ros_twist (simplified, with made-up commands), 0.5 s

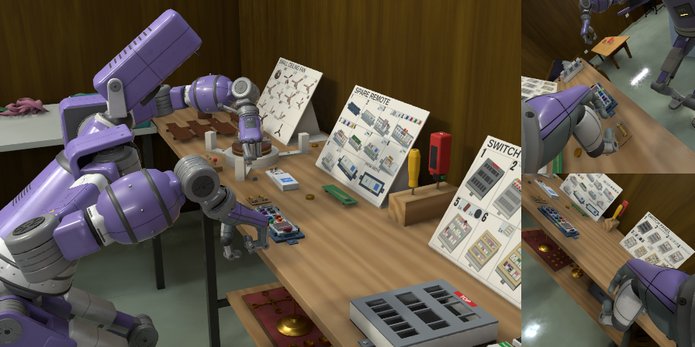R 287 -439 127, 0 0 -100, 97 23 0, 7, tips 18 31 107, 18 63 108, 6 43 74, -10 40 66. L 500 158 109, 0 0 -100, 20 98 0, 11, tips 18 -29 107, 18 -65 108, 7 -43 74, -10 -40 65. Base. Camera -57 -1489 696, 32 89 -34, 94 -35 -3

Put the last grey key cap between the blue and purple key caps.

right_twist: {linear: {x: 0.000, y: 0.000, z: 0.000}, angular: {x: 0.00, y: 0.00, z: 0.00}}
right_gripper: {position: 0.007}
right_thumb: {thumb_x: 0.000, thumb_y: 0.000, thumb_z: 0.000}
right_index: {index_x: 0.000, index_y: 0.000, index_z: 0.000}
right_middle: {middle_x: 0.000, middle_y: 0.000, middle_z: 0.000}
right_ring: {ring_x: 0.000, ring_y: 0.000, ring_z: 0.000}
left_twist: {linear: {x: 0.000, y: 0.000, z: 0.000}, angular: {x: 0.00, y: 0.00, z: 0.00}}
left_gripper: {position: 0.011}
left_thumb: {thumb_x: 0.000, thumb_y: 0.000, thumb_z: 0.000}
left_index: {index_x: 0.000, index_y: 0.000, index_z: 0.000}
left_middle: {middle_x: 0.000, middle_y: 0.000, middle_z: 0.000}
left_ring: {ring_x: 0.000, ring_y: 0.000, ring_z: 0.000}
cmd_vel: {linear: {x: 0.080, y: 0.128}, angular: {z: 0.000}}
